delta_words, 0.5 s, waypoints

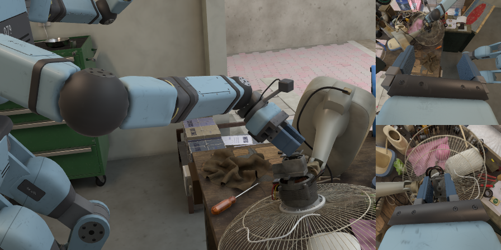R 202 389 782, 66 59 -46, -50 -11 -86, 28. L -50 21 1313, 22 46 -86, -97 19 -14, 94. Camera 661, -3 38 92, 100 8 0

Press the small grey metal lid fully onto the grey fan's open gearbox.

R right 3 down 13 near 4 tipaway 0 close 27 L right 0
